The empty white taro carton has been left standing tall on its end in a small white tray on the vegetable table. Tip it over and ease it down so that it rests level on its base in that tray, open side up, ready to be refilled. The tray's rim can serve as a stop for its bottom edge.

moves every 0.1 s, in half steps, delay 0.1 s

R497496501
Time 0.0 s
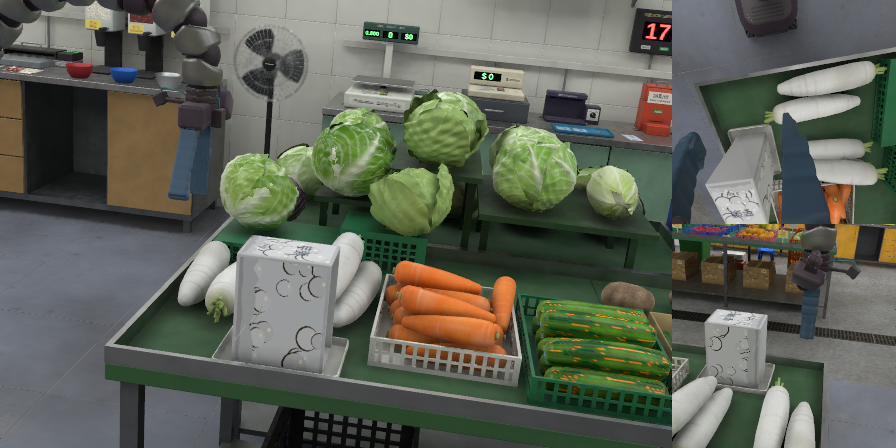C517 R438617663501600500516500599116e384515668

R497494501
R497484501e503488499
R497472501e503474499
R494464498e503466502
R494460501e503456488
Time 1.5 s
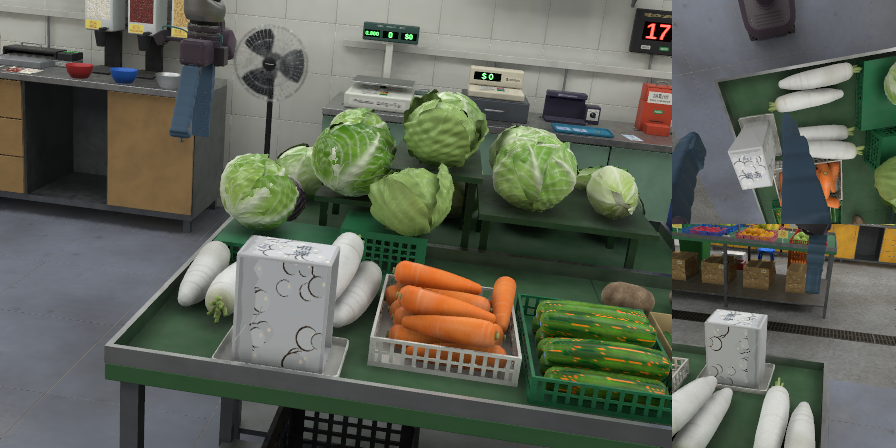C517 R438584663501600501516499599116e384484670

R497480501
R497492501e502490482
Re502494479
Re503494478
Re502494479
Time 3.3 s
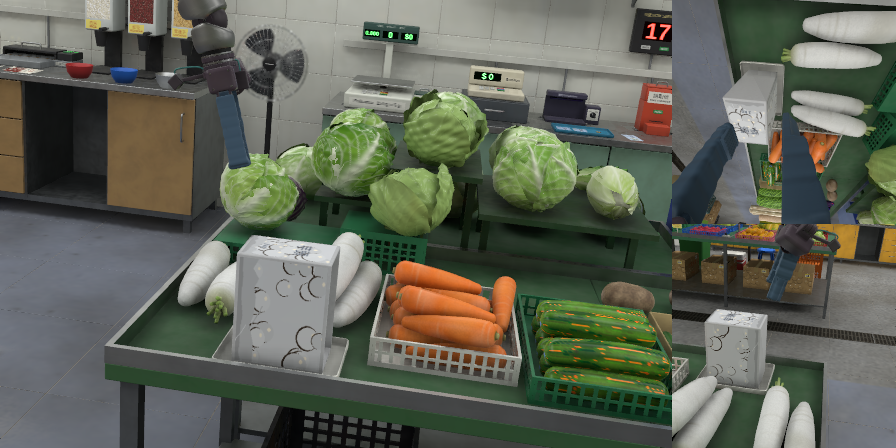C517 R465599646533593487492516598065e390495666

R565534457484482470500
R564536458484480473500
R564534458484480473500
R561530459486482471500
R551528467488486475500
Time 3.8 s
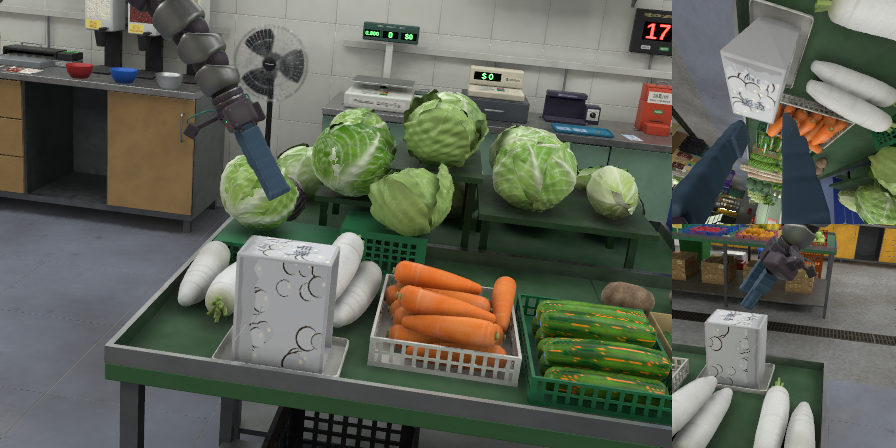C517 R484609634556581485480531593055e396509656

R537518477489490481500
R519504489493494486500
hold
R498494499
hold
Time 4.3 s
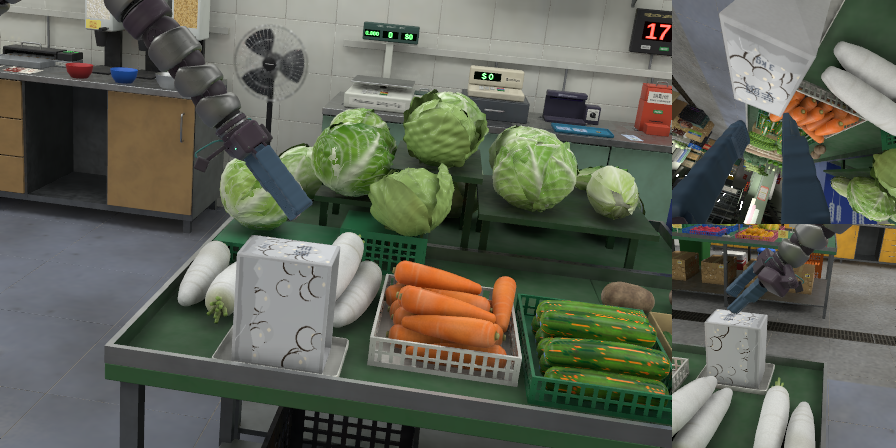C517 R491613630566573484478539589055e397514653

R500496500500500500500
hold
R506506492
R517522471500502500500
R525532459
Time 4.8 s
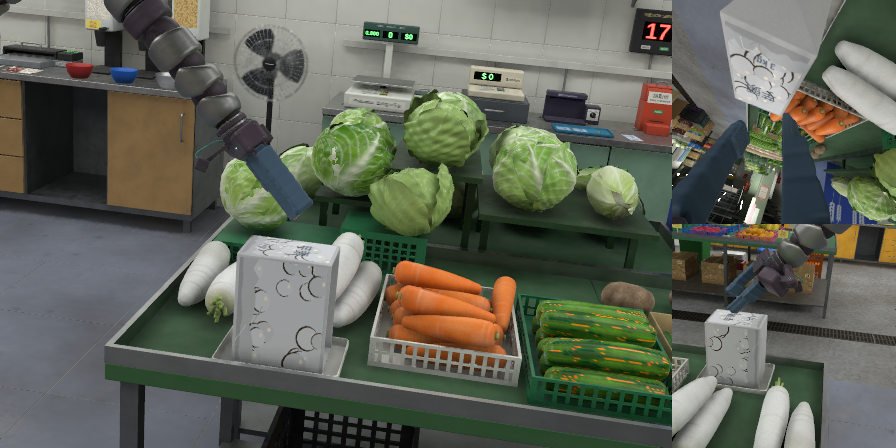C517 R493614629566573484478539589055e399518650

R522530459498502499500
R516520472
R504520486498502499500
R498512496
R498504499
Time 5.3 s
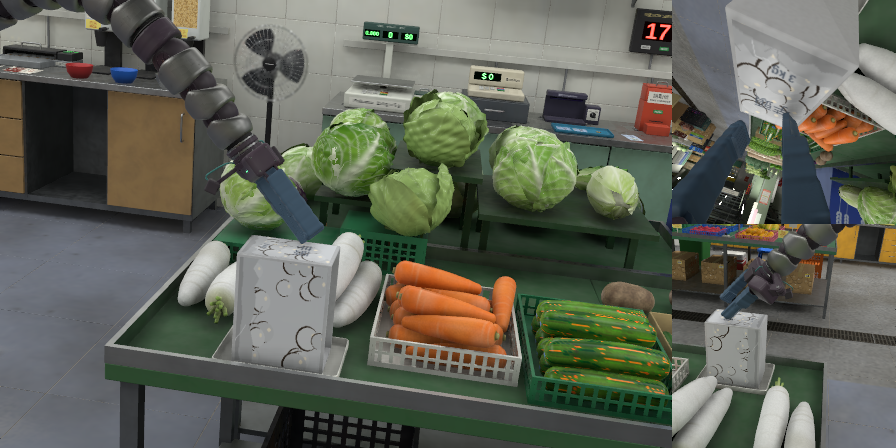C517 R497623621565574483479539590055e403526646

R498498499
hold
hold
R489504488501502498500
R479508474
R460508459
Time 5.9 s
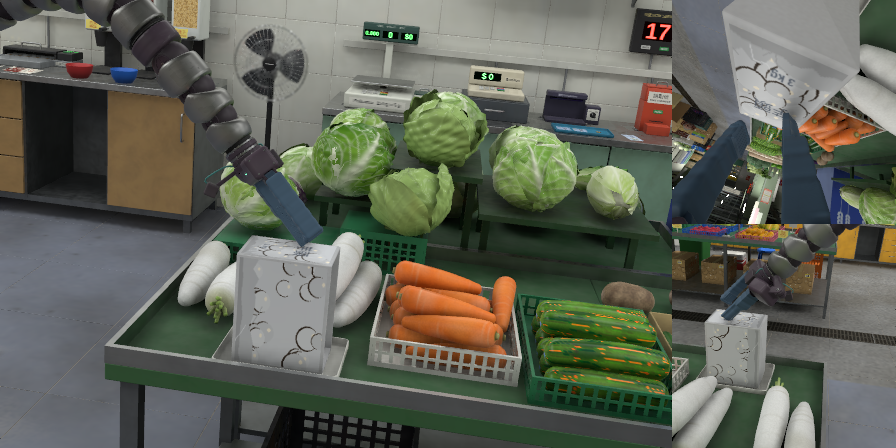C517 R496623619567573482481539590055e401526644

R443508455501500503500
R427508473501500506500
R420508495
R426510506502500508500
R445508511
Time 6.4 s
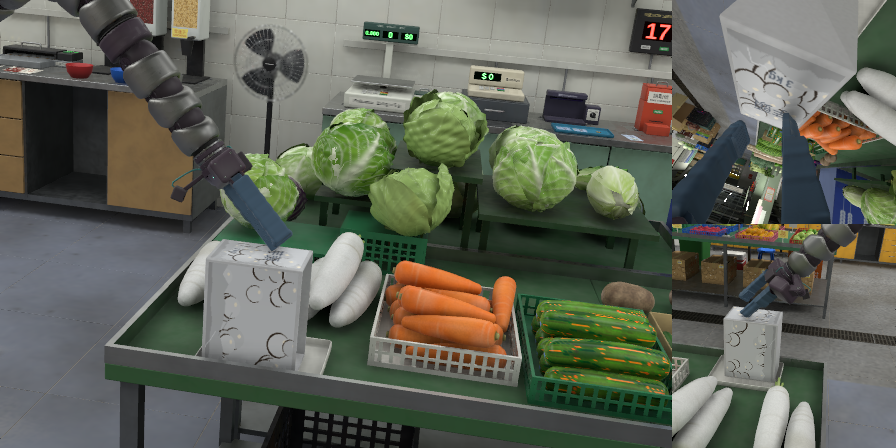C517 R479623612567572482481540590055e390520635

R472496510503498509500
R489478512
R510456521503494507500
R518446531503490509500
R517456535504490512500
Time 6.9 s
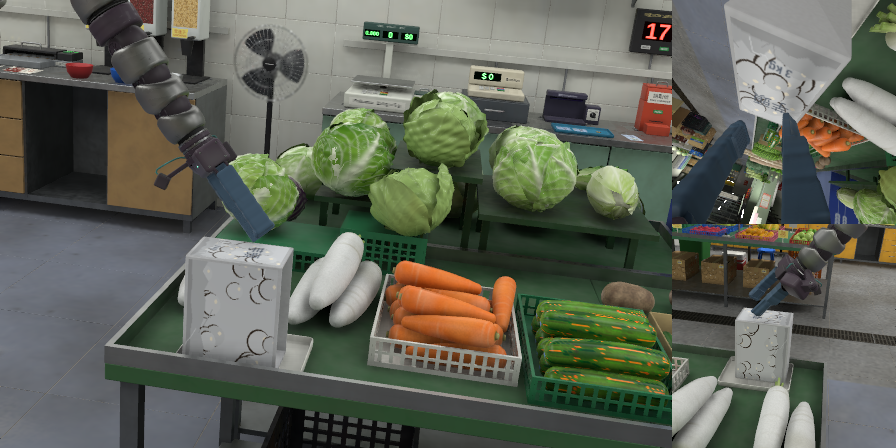C517 R476617617563577485476537590055e389512639

R517466533502490511500
R512478522
R501492510502498501500
hold
hold
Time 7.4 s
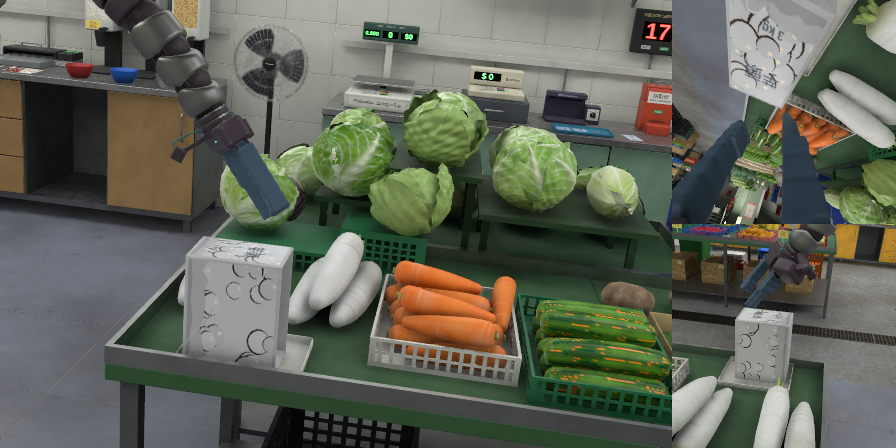C517 R479612622558581490469534589055e391508642

R499496502
hold
R499494502
hold
R497494501
hold
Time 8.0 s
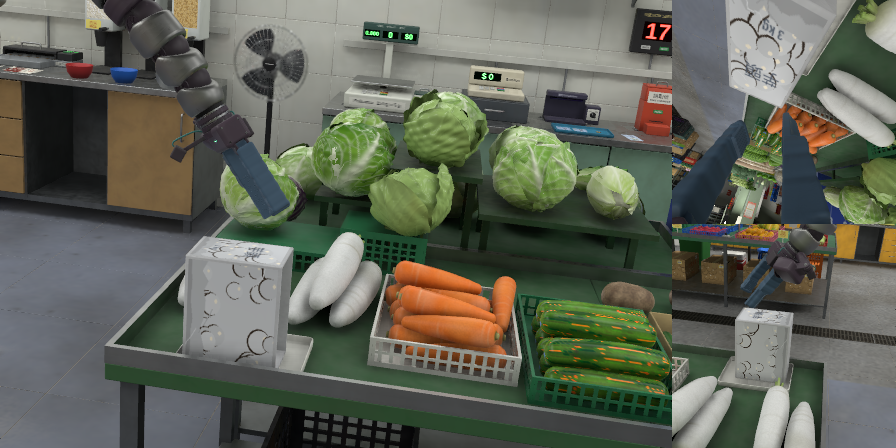C517 R479612622558581490469534589055e391508642

hold
hold
R512522511497492508500
R524548521494484516500
R534566525493480522500
R530574520492476523500
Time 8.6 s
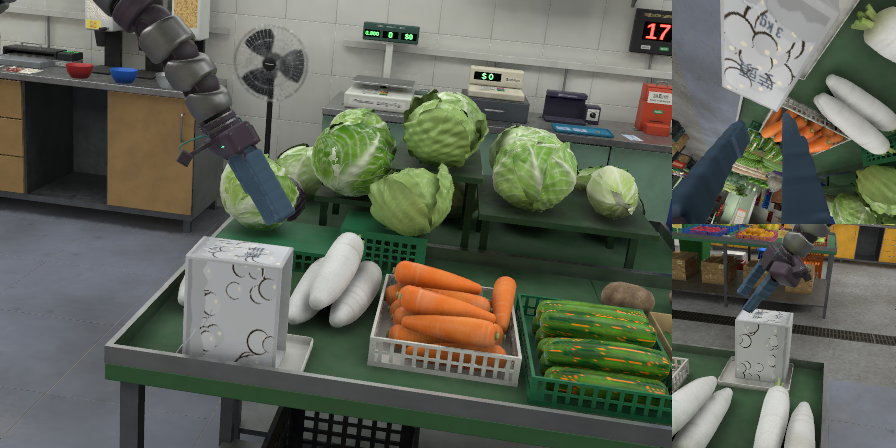C517 R483619625552585493459532585055e399517644

R525572509490476522500
R519568503491478521500
R513558502493482514500e536580493
R508552496494488508500e522570486
R496536495499494502500e510542492
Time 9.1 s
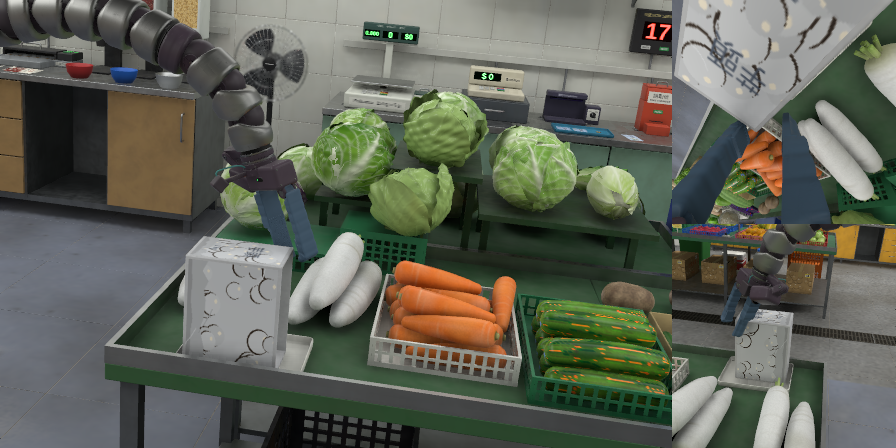C517 R489638626534594494437527573055e412540644

R488520499e496510495
R476498503500500500500e493486500
R467476502501498506500
R458466508502502508500
R455462506503506509500
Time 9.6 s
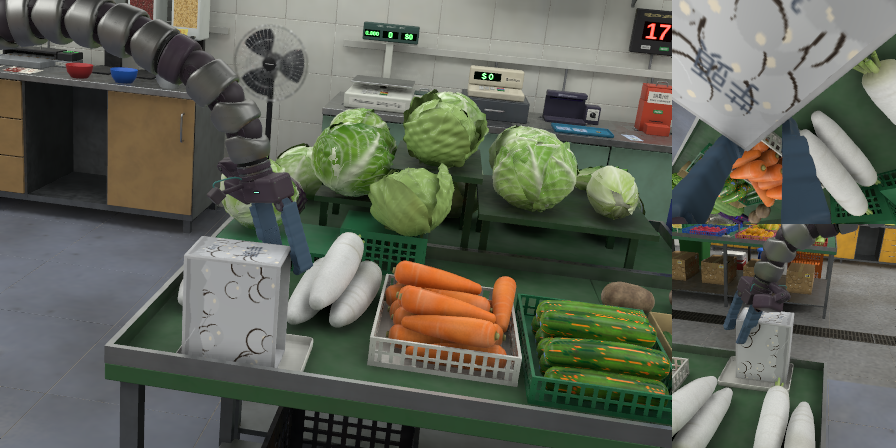C517 R484640626531595496435525572055e409534644

R455464506507514512500
R460466502507522512500
R466470501507526512500
R468474501509530511500
R471478500509532511500
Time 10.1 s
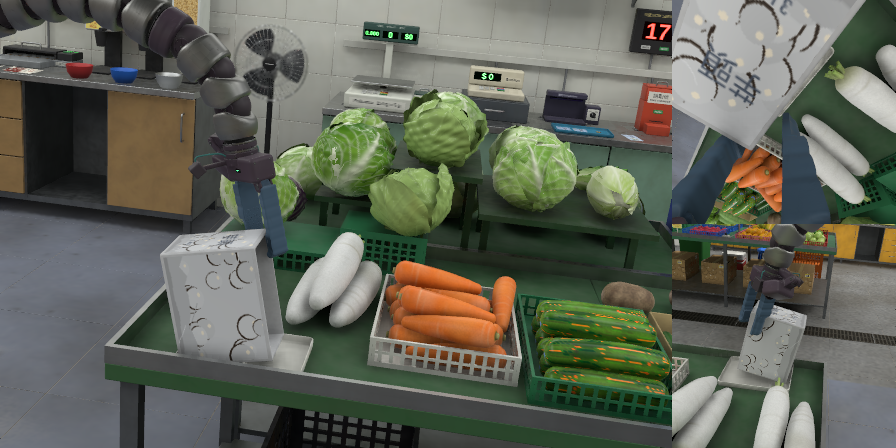C517 R473632627523597497447515584055e406524644

R475482498508534510500
R478486497507534512500
R482490498505534511500
R486494496506532509500
R486496496506534509500
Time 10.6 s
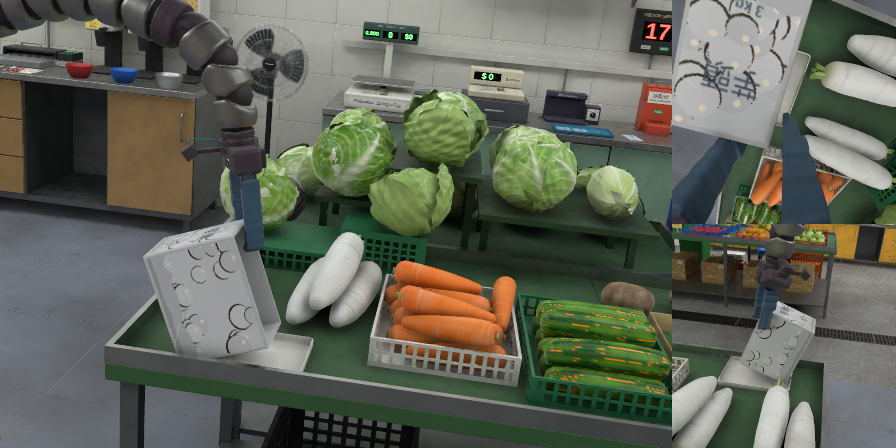C517 R467629627513599498476505597055e407524644

R491496492503534509500
R491500492503532509489
R494500491503532509500
R496498488502532508500
R496500492500522507500
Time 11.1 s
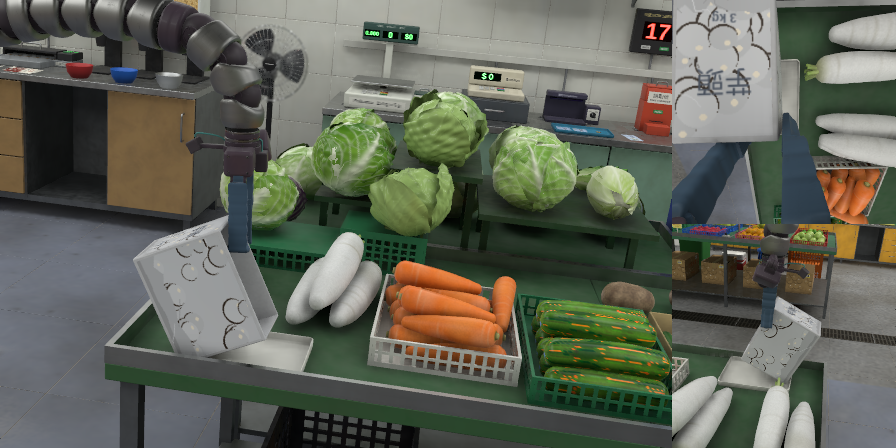C517 R465628624504600500508500600044e410532643

hold
hold
R497498501500500500460
R499498502500500500460
R499498502500500500466
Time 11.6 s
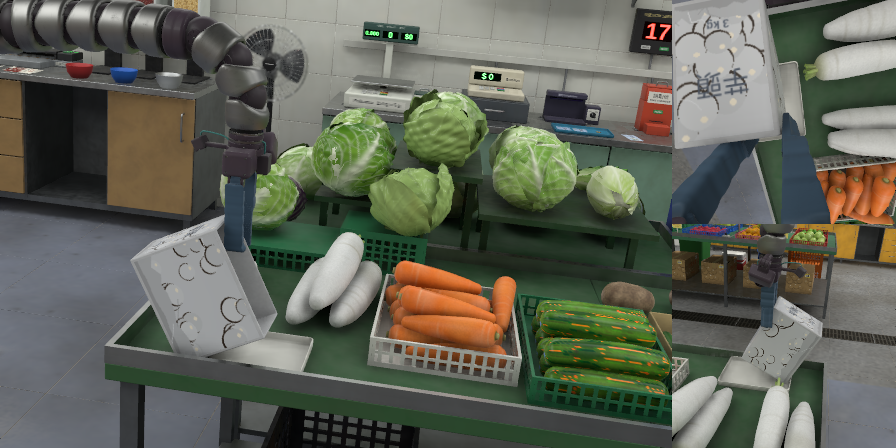C517 R465629623501600500515500599025e411534643

hold
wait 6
R497498501
hold
hold
R500484500498500492500
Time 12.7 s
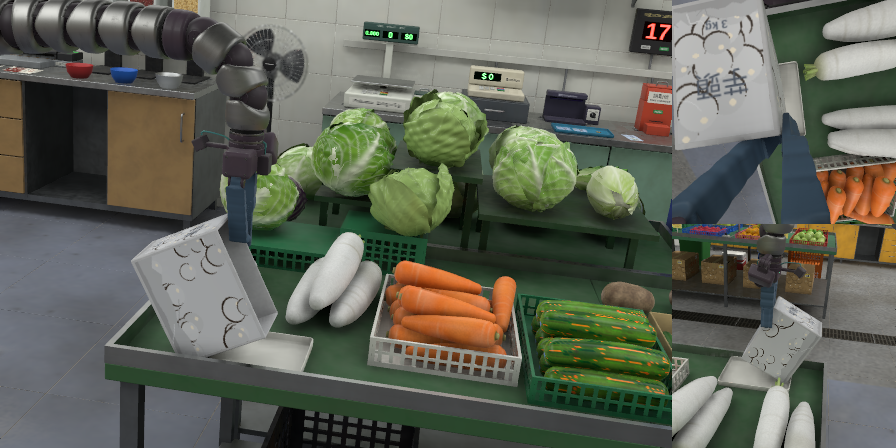C517 R465629623501600500514500599004e411534643

R503472499497500483500
R506468502497500476500
R512474501495500475500e465452506
R512482503495500475500e466466504
R514488507494500472500
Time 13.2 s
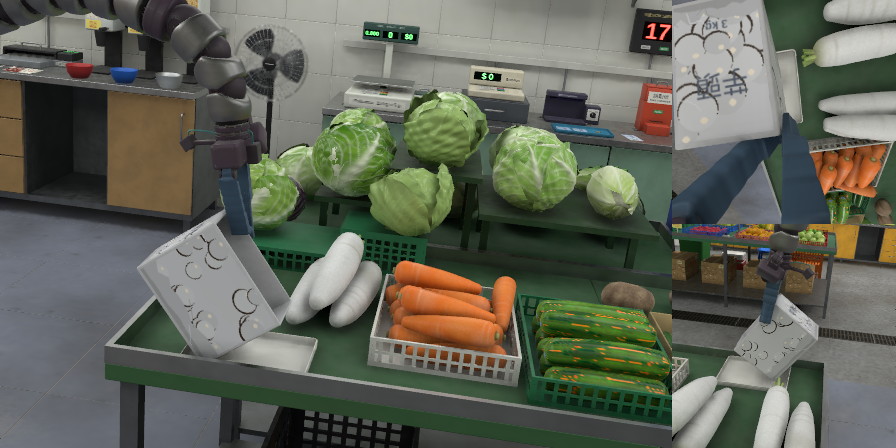C517 R468624624522597497514500599004e400517643

R516490508496500471500
R517498507496500471500
R521502504497500469500
R521510504498500470500
R524514499497500472500
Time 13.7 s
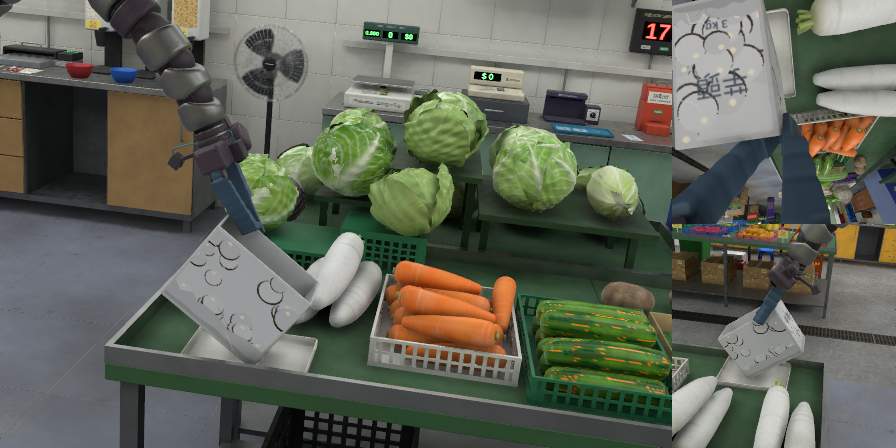C517 R473625626551586493513500599004e392516640

R531516497497500469500
R532514495496502471500
R529514488494504477500e491558499
R528514487495502482500e506554506
R529516488497502483500e514544504
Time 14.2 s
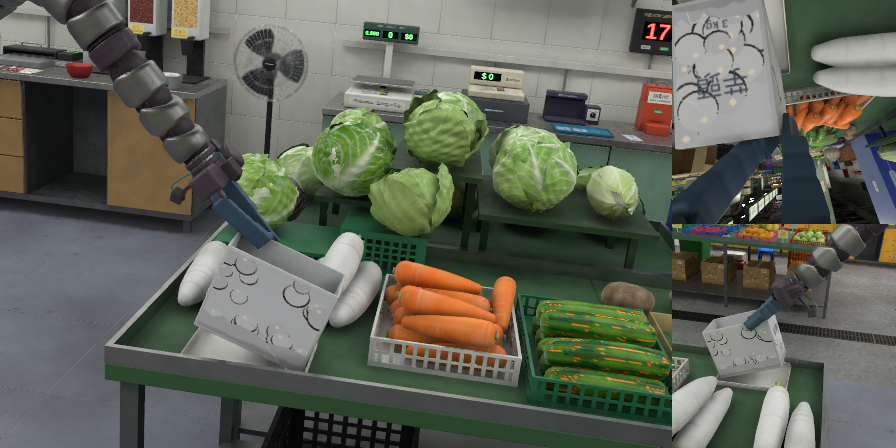C517 R482629625571569490514499599004e387531637

R529512486496504485500
R524508492497502491500
R513502494
R501500496498500499500
hold
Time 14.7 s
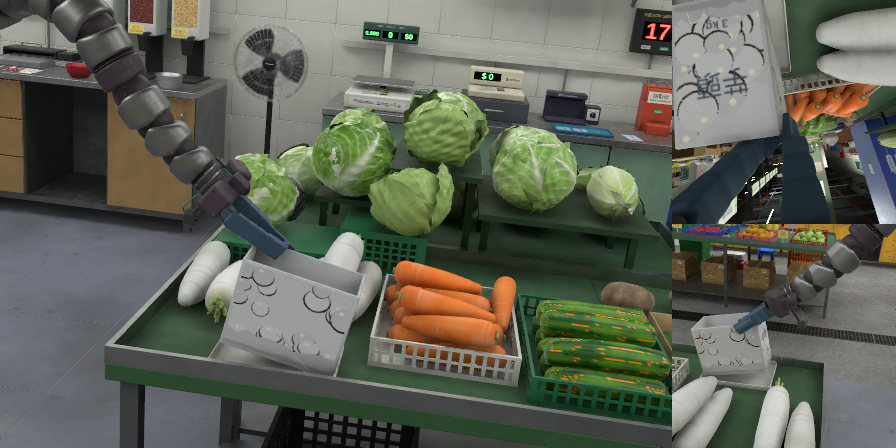C517 R488632624577562489515499599004e391536638

hold
hold
hold
hold
R497496498
hold
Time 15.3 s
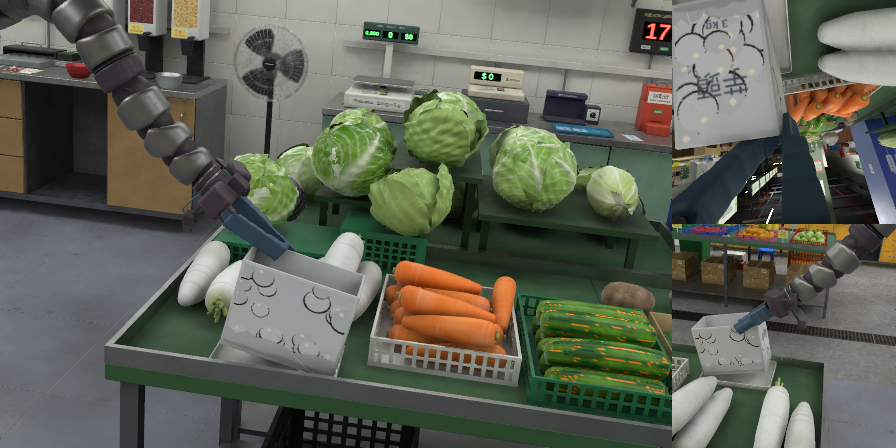C517 R488632623578562489515500599004e391536638

hold
R491506503497500493500
R482516505497500486500
R475520505498500482500
R472518506499500483500
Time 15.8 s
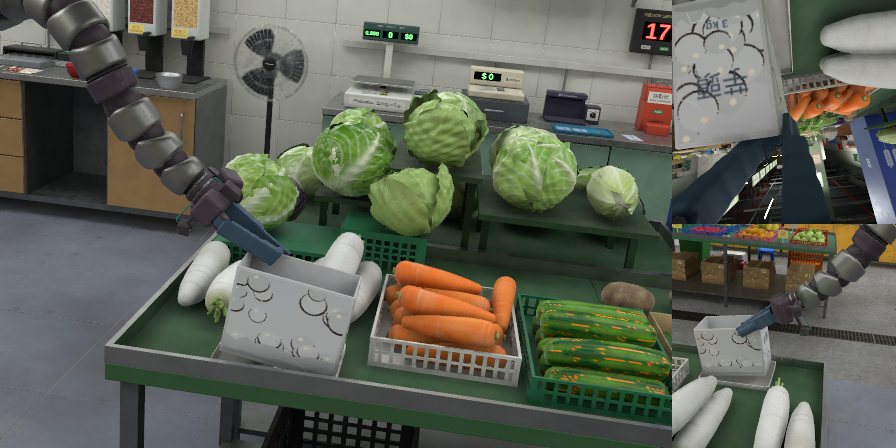C517 R485636624583555487515500599004e388543636

R473516504498498484500
R477516506499498487500
R483510503500500493500
R489506502499500494500
hold
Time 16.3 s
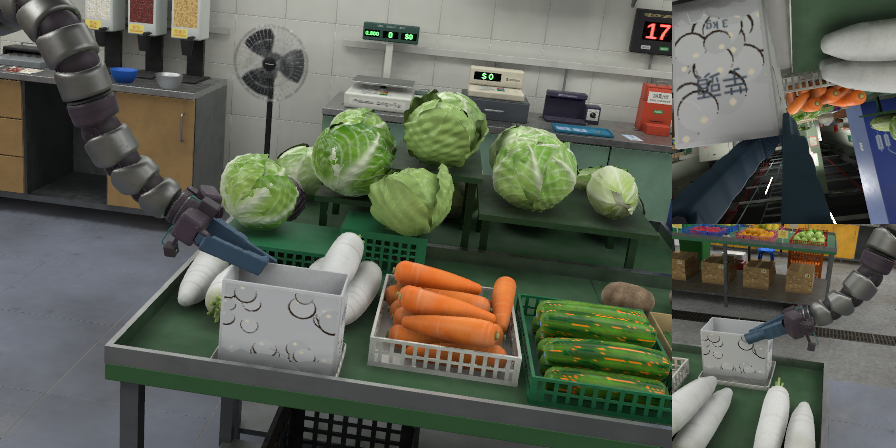C517 R480640625588545487515500599004e384552633

hold
R499496502
hold
hold
R497496501502500501500
R497496501502500501524
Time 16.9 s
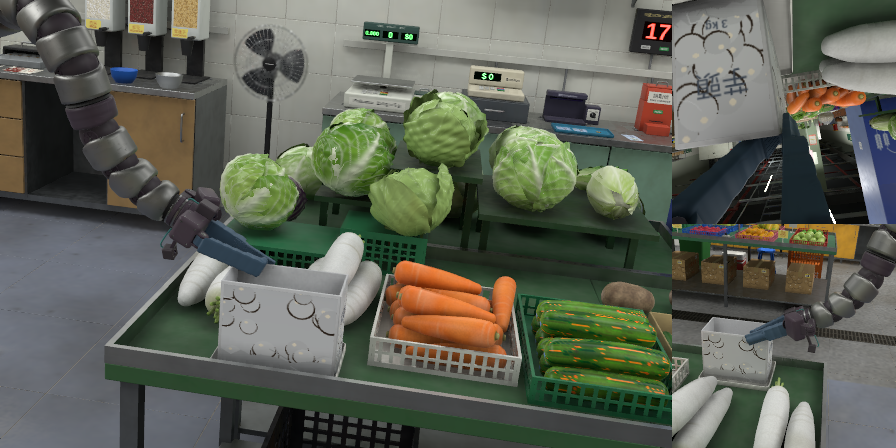C517 R480640624588545487515500599004e384552633

hold
R499498502500500500500
hold
R499496502
hold
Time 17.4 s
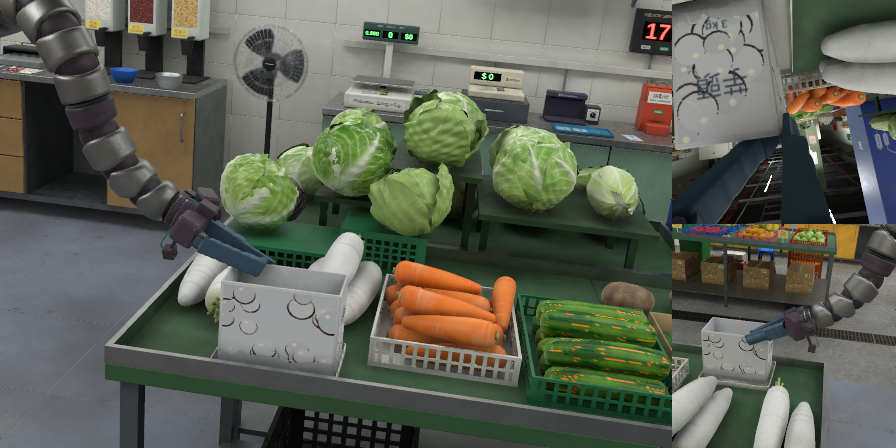C517 R480640624588545487515500599012e384552633

hold
hold
R498486503
R499466509499500504500
R495444511503500514500
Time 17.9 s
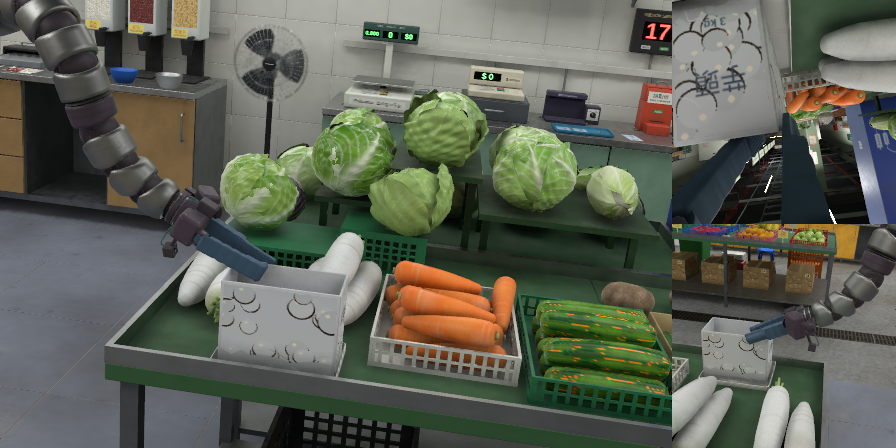C517 R480637625588546486515500599030e383549633

R486426510505498525500e487394491
R481414507505496532540e495370497
R475410505507496536540
R473414511508496532540
R473420516504496522540
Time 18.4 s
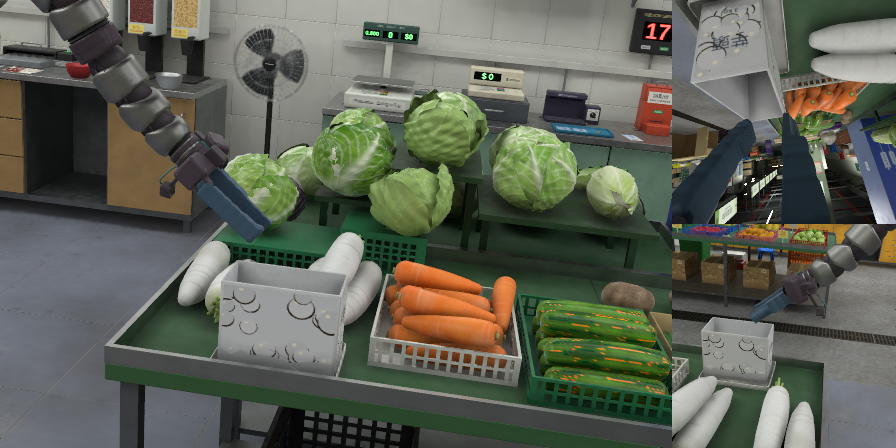C517 R474616627573568490514500599065e381516635

R479444510503498514540
R488476504502498508531
hold
hold
hold
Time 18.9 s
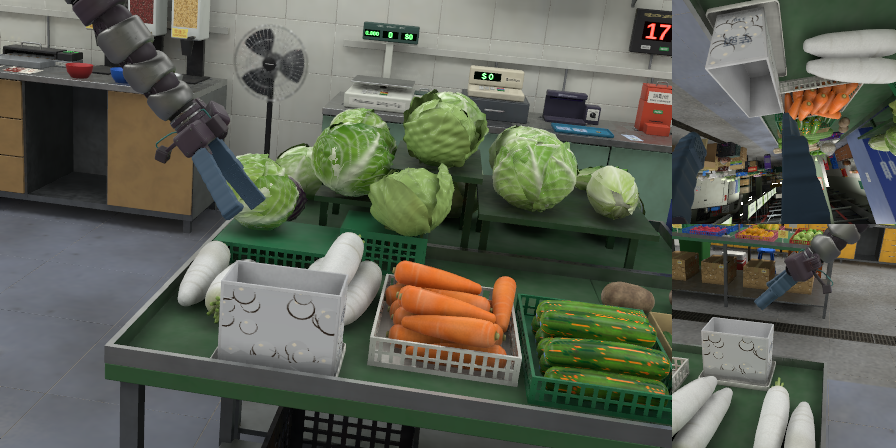C517 R472609628569572491513500599116e380507638

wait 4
R498496503
R499496504
hold
hold
hold
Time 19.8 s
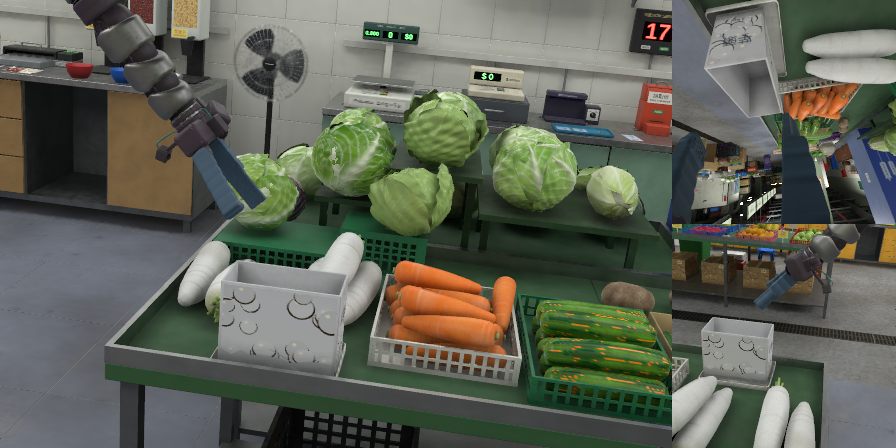C517 R472609628569572491513500599116e380507638

hold
hold
hold
hold
hold
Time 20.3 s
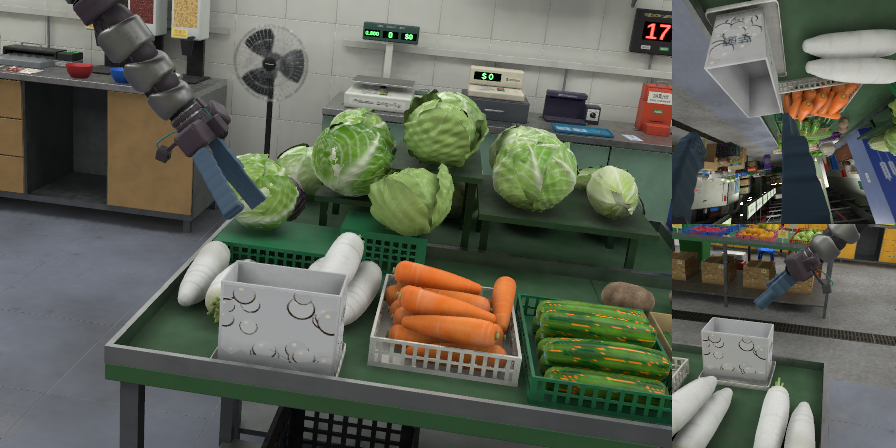C517 R472609628569572491513500599116e380507638

hold
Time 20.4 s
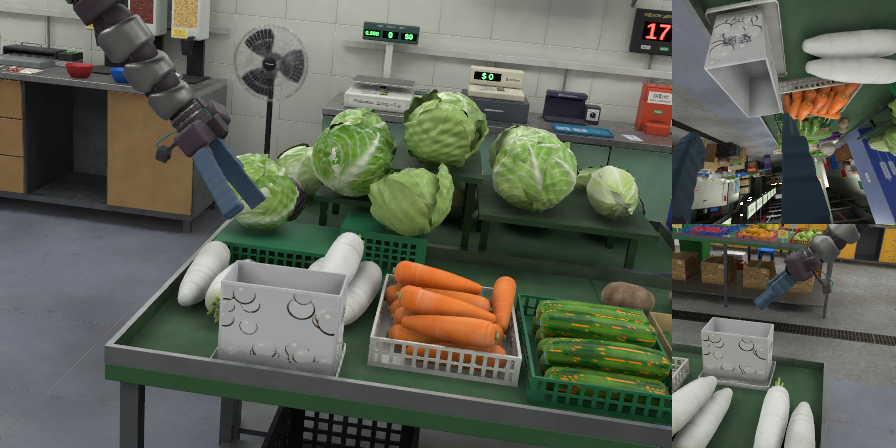C517 R472609628569572491513500599116e380507638

hold
hold
hold
R497496501
done
